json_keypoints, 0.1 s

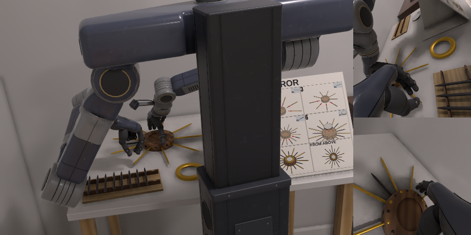R 535 80 834, -3 1 -100, 99 11 -3, 96, tips 15 -26 115, 21 121 115, 4 121 116, -13 121 113, -28 116 93. L 384 184 871, 1 0 -100, -35 94 -1, 10, tips 15 -34 124, 24 -59 125, 6 -60 125, -10 -40 66, -21 -39 60. Base. Camera -773 248 1479, 90 -17 -40, -22 -97 -9
{"right": {"points": [539.1, 78.8, 953.5, 477.9, 73.8, 835.2, 593.1, 86.6, 831.8], "thumb": [14.8, -26.5, 114.6], "index": [20.8, 120.8, 115.1], "middle": [4.0, 120.9, 116.4], "ring": [-12.8, 120.8, 113.1], "little": [-27.9, 116.0, 93.3]}, "left": {"points": [382.3, 183.8, 990.7, 378.6, 197.9, 870.6, 389.3, 169.6, 870.8], "thumb": [15.0, -34.3, 124.4], "index": [23.9, -59.4, 125.4], "middle": [5.9, -59.6, 124.9], "ring": [-9.7, -39.9, 65.8], "little": [-21.5, -38.9, 59.7]}, "base": [0.0, 0.0, 0.000]}

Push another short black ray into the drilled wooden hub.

{"right": {"points": [539.1, 79.4, 948.1, 477.2, 77.1, 830.1, 592.9, 83.1, 826.3], "thumb": [14.5, -26.4, 115.0], "index": [20.8, 120.9, 115.0], "middle": [4.0, 121.4, 115.9], "ring": [-12.7, 121.0, 113.0], "little": [-28.5, 117.8, 92.2]}, "left": {"points": [353.7, 175.7, 990.0, 350.9, 190.7, 870.0, 357.0, 160.9, 870.0], "thumb": [14.6, -34.8, 124.5], "index": [23.9, -59.0, 125.4], "ring": [-9.7, -39.8, 65.8], "little": [-21.5, -38.9, 59.5]}, "base": [0.1, -0.2, 0.000]}
